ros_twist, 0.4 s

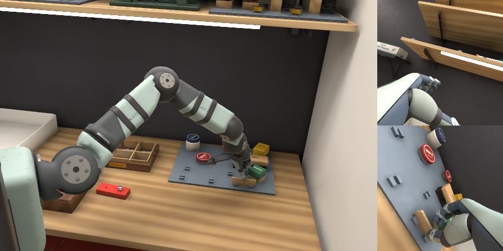R 179 -754 850, -18 -26 -95, 83 -55 -1, 16, tips 13 25 105, 20 54 106, 5 53 105, -9 34 55. L 541 139 1187, 17 -97 -14, -91 -10 -41, 81, tips 13 10 103, 18 -89 104, 3 -89 105, -11 -90 102. Base. Camera -624 -150 1496, 81 -40 -43, -42 -91 4

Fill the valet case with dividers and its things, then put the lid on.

right_twist: {linear: {x: -0.001, y: -0.001, z: -0.040}, angular: {x: 0.00, y: 0.00, z: 0.00}}
right_gripper: {position: 0.002}
right_thumb: {thumb_x: 0.000, thumb_y: 0.016, thumb_z: 0.000}
right_index: {index_x: 0.000, index_y: -0.020, index_z: 0.002}
right_middle: {middle_x: 0.000, middle_y: -0.016, middle_z: 0.000}
right_ring: {ring_x: 0.000, ring_y: 0.000, ring_z: 0.000}
left_twist: {linear: {x: 0.000, y: 0.000, z: 0.000}, angular: {x: 0.00, y: 0.00, z: 0.00}}
left_gripper: {position: 0.081}
left_thumb: {thumb_x: 0.000, thumb_y: 0.000, thumb_z: 0.000}
left_index: {index_x: 0.000, index_y: 0.000, index_z: 0.000}
left_middle: {middle_x: 0.000, middle_y: 0.000, middle_z: 0.000}
left_ring: {ring_x: 0.000, ring_y: 0.000, ring_z: 0.000}
cmd_vel: {linear: {x: 0.000, y: 0.000}, angular: {z: 0.000}}
